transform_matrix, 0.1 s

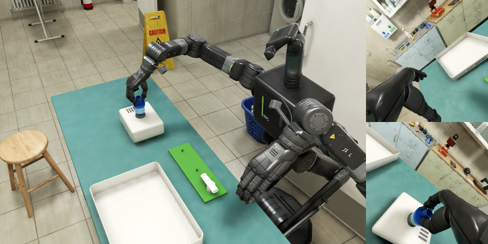R 546 -361 158, 0 0 -100, 100 2 0, 15, tips 14 30 124, 24 59 126, 6 60 125, -10 43 56, -22 41 51. L 467 355 316, 0 0 -100, -100 0 0, 96, tips 15 12 123, 21 -106 124, 4 -106 125, -13 -107 122, -28 -104 102. Base. Camera 881 755 966, -34 -70 -63, -89 45 -1
right matrix: -0.019 1.000 0.002 0.546 1.000 0.019 0.003 -0.361 0.003 0.002 -1.000 0.158; gripper: 0.015; thumb: 0.014 0.030 0.124; index: 0.024 0.059 0.126; middle: 0.006 0.060 0.125; ring: -0.010 0.043 0.056; little: -0.022 0.041 0.051
left matrix: 0.002 -1.000 -0.003 0.467 -1.000 -0.002 0.000 0.355 0.000 0.003 -1.000 0.316; gripper: 0.096; thumb: 0.015 0.012 0.123; index: 0.021 -0.106 0.124; middle: 0.004 -0.106 0.125; ring: -0.013 -0.107 0.122; little: -0.028 -0.104 0.102
base: 0.000 0.000 0.000

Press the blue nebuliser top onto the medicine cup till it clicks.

right matrix: -0.020 1.000 -0.004 0.546 1.000 0.020 0.003 -0.361 0.003 -0.004 -1.000 0.158; gripper: 0.000; thumb: 0.016 0.047 0.119; index: 0.022 0.051 0.123; middle: 0.006 0.055 0.123; little: -0.021 0.041 0.052
left matrix: 0.001 -1.000 -0.003 0.468 -1.000 -0.001 -0.001 0.354 0.001 0.003 -1.000 0.316
